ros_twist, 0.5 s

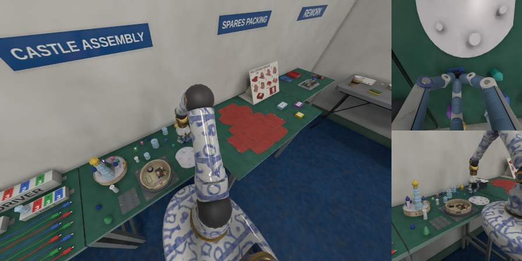R 520 -150 27, 0 0 -100, 68 74 0, 2, tips 0 -12 145, 9 9 144, -3 2 141. Base. Camera 6 106 739, 56 -39 -73, -57 -82 0

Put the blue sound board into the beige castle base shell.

twist: {linear: {x: -0.094, y: 0.158, z: 0.108}, angular: {x: 0.01, y: 0.00, z: 0.14}}
gripper: {position: 0.000}
thumb: {thumb_x: 0.000, thumb_y: 0.000, thumb_z: 0.000}
index: {index_x: 0.001, index_y: 0.001, index_z: 0.001}
middle: {middle_x: -0.002, middle_y: 0.001, middle_z: 0.001}
cmd_vel: {linear: {x: 0.000, y: 0.000}, angular: {z: 0.000}}
